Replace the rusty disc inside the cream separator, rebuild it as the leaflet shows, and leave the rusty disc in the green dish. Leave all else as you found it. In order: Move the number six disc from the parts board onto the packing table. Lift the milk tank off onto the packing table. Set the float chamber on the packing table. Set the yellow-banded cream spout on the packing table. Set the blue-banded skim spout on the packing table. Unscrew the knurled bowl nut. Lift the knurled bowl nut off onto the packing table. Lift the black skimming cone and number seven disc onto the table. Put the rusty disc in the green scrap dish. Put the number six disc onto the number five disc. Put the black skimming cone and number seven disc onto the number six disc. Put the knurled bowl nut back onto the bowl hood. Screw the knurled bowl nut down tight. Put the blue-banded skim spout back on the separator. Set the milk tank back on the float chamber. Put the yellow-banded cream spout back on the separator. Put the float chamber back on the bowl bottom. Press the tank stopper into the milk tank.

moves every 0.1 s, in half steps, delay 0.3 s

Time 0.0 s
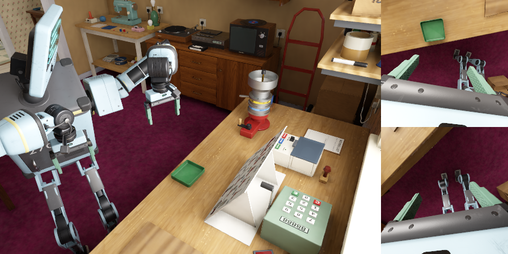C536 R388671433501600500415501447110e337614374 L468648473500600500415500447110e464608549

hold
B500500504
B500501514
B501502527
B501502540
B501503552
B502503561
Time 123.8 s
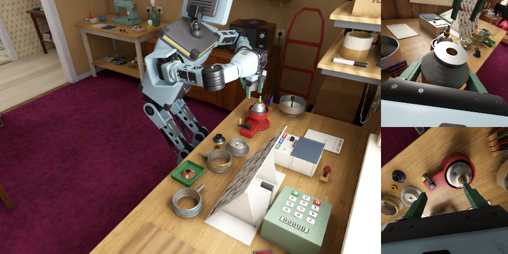C536 R576679571501600500578500563083e517629520 L586691621510533406401500490085e581653747

R418548447
R422556449
R425560452
R428566456
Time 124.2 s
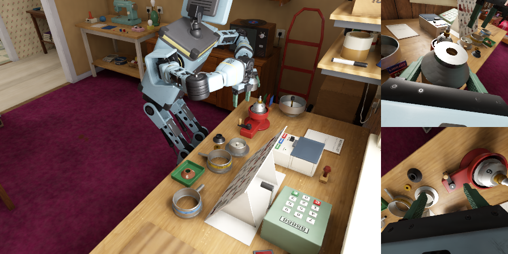C536 R558685559501600500578500563083e499633507 L586691621510533406401500490085e581653747

R433570458
R444576463
R454578469e446526494
R471564481e468518497
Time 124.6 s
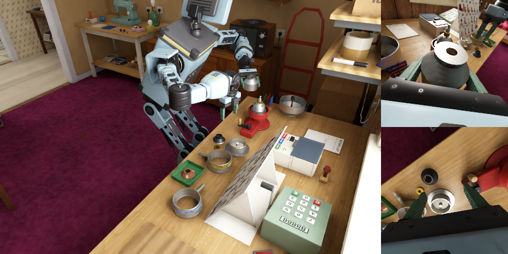C536 R541699548500600500578500563083e480640500 L586691621510534406401500490085e581653747

R486544492e487512499
R494524498
hold
hold
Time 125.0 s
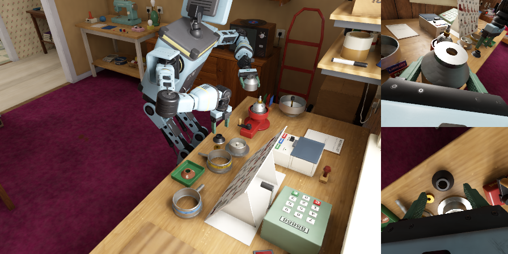C536 R532714541500600500578500563083e468646498 L586691620510534406401500490085e581653747

hold
R502516501
R502530501
R500536500
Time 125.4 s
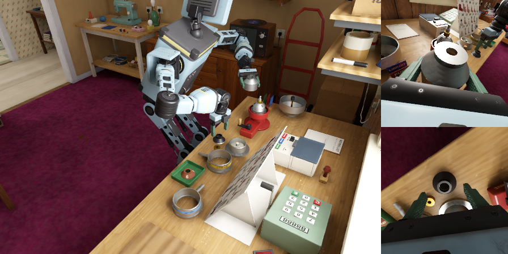C536 R531717541500600500578500563083e468647498 L586691621510534406401500490085e581653747

R501536498
R500534500
R500532500
R500524500
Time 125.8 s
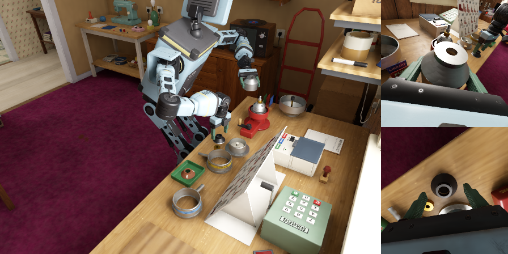C536 R531724541500600500578500563083e469649498 L586691621510534406401500490085e581653747

R500516500
hold
R500502500
R500500500500500500473
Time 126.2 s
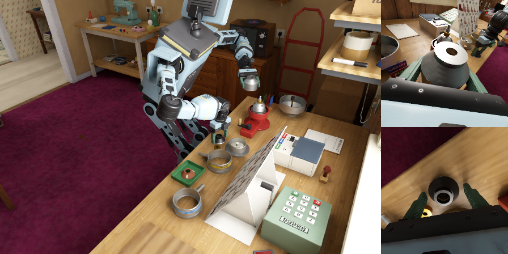C536 R531730541500600500578500563083e470652499 L586691621510534406401500490085e581653747

hold
hold
hold
hold
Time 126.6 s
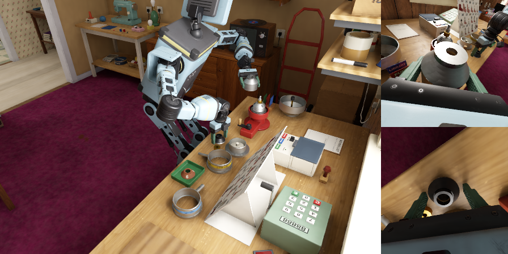C536 R531730541500600500578500563073e470652499 L586691621510534406401500490085e581653747

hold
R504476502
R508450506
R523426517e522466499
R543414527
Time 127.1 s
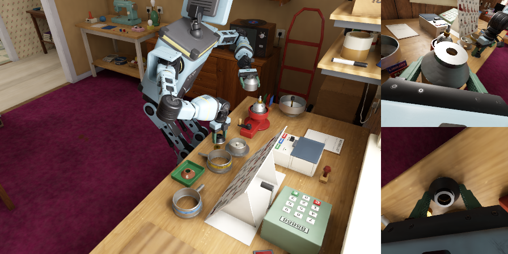C536 R531730541500600500578500563065e470652499 L586691621510534406401500490085e581653747

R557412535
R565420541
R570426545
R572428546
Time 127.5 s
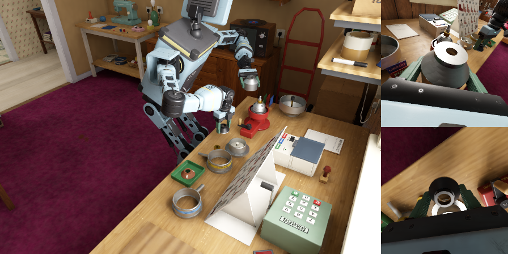C536 R538713545500600500578500563066e475646499 L586691621510534406401500490085e581654747

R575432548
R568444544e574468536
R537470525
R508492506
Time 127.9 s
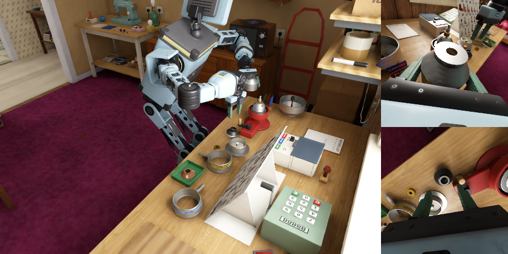C536 R553697555500600500578500563056e492640504 L586691620510534406401500490085e581654747

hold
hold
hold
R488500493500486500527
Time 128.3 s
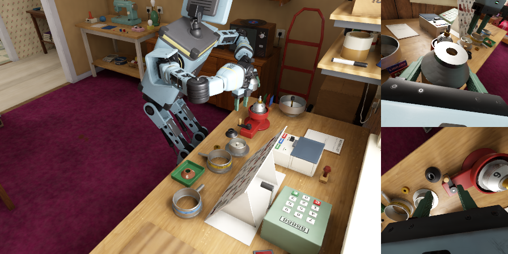C536 R560691560500600500578500563056e502636508 L586691621510534406401500490085e581653747

R474506484500468500500
R466526479500450500500
R464548478502438501500
R469562482502434501500
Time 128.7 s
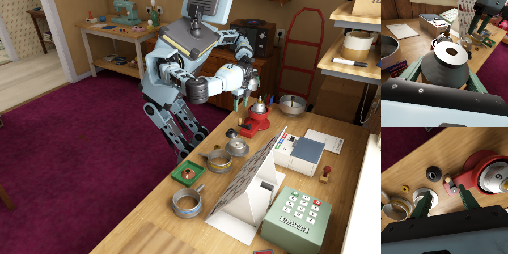C536 R558691559500600500573500569068e501636508 L586691621510533406401500490085e581653747

R480568487500434500500e478526491
R486570492500434500500e487522494
R492568494500436500500
R494558498500446500500
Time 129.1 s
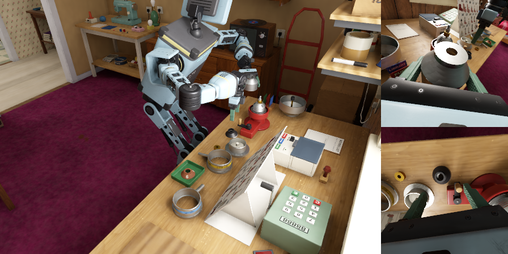C536 R551702554500600500535500594083e493642504 L586691621510534406401500490085e581653747

R498542499500460500500
R500522500500480500500
hold
hold
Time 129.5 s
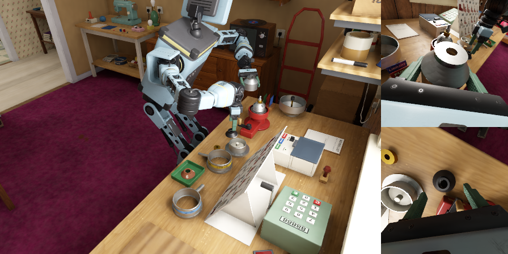C536 R550716553500600500492500600083e492647504 L586691621510534406401500490085e581653747

hold
R491510496506500492473
R486522492512500483500
R489526495512500483500
R499522502510500487500
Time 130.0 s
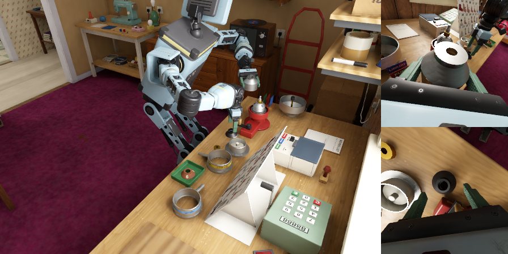C536 R550717553500600500486500599083e492648504 L586691621510534406401500490085e581653747

R506518502
R504514502
hold
hold
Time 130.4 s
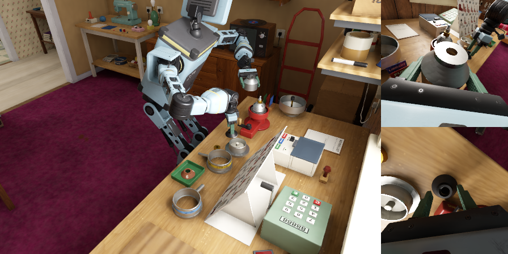C536 R548722553511599508486494599056e483651501 L585691620510534406401500490085e581653747

R500500500500500500474
hold
hold
hold
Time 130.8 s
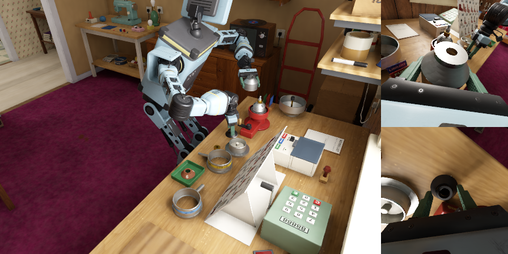C536 R548724553511599508486493599056e483652501 L586691621510534406401500490085e581653747

hold
hold
R502498501497500503500
R503494503494500508500
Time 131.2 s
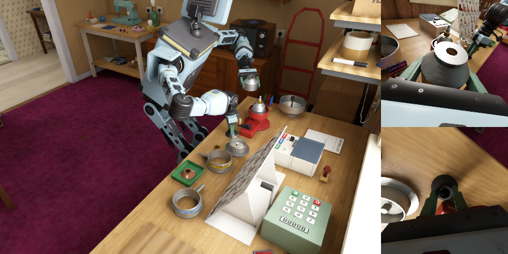C536 R548724553511599508486493599034e483652501 L586691621510534406401500490085e581653747

R505494504490500513500
R505496504488500517500
R504502502493500512500
R502504501495500507500
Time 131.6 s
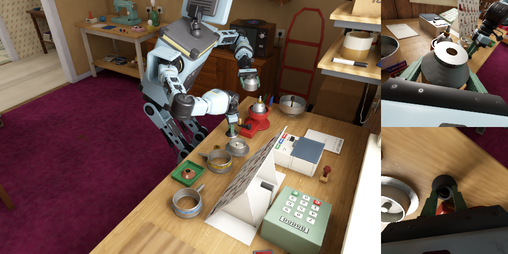C536 R549723553509599506486495599033e485652502 L586691621510534406401500490085e581653747

R500504500
R500502500500500500540
R500502500500500500540
R500502500500500500540
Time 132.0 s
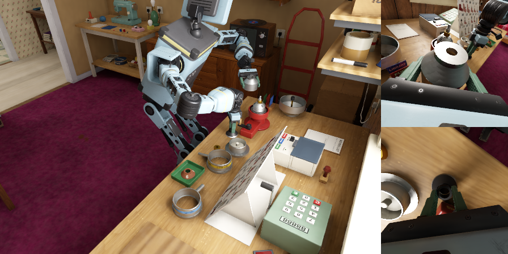C536 R549724554500600500486500599032e492652504 L586691621510534406401500490085e581653747

R500500500500500500531
R500500500
hold
hold
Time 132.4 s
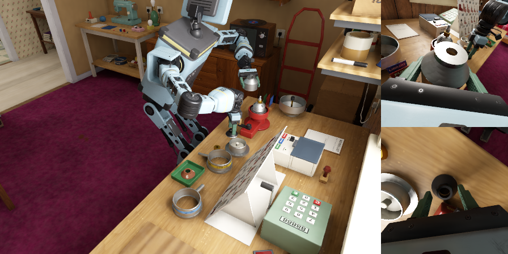C536 R550724554500600500486500599066e492652504 L586691621510534406401500490085e581653747

hold
R499506502
R498514504
R499524502
R500528500e505508504
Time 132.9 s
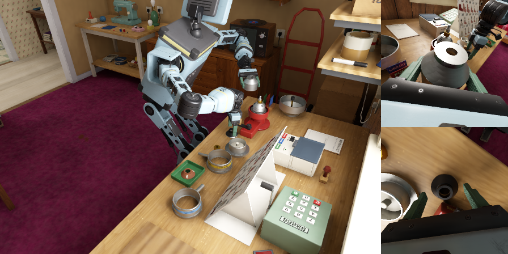C536 R550724554500600500486500599083e492652504 L586691621510534406401500490085e581653747

R500524500e504502502
R500516500e500504500
R498508499
R500504500500500500473
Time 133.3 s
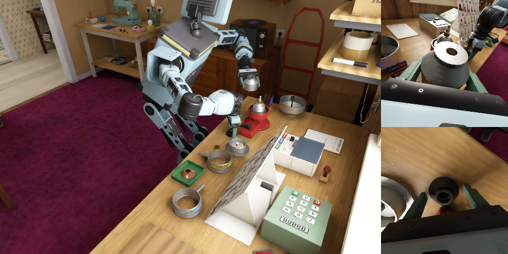C536 R549729554500600500486500599083e493654505 L586691621510534406401500490085e581653747

hold
hold
R499504497
hold
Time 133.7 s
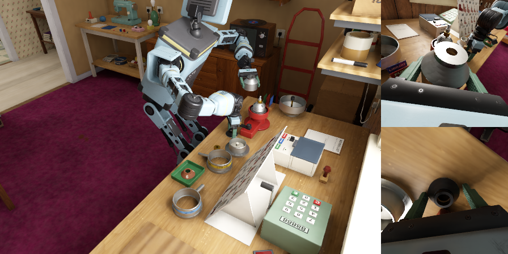C536 R550730554500600500486500599072e493654505 L586691621510534406401500490085e581653747

hold
R498482499500504500500
R498456499500510500500
R498426504500520500500
R496406509500526500500
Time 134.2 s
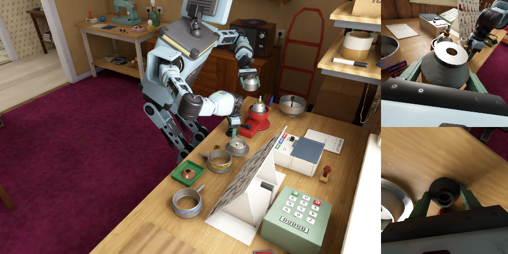C536 R549730554500600500487500599066e493654505 L586691621510534406401500490085e581653747

R494398515500530500500e498450495
R493398521500532500500
R495398526499532502500
R498400530499530502500
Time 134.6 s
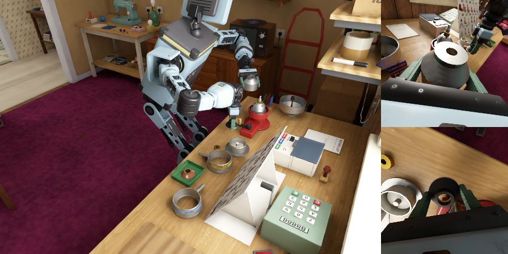C536 R549713555500600500502499600066e491649504 L586691621510533406401500490085e581653747

R507402534499530502500
R519406537500532500500e540448524
R540416539500532500500e550448530
R560428539500530500500e561454541
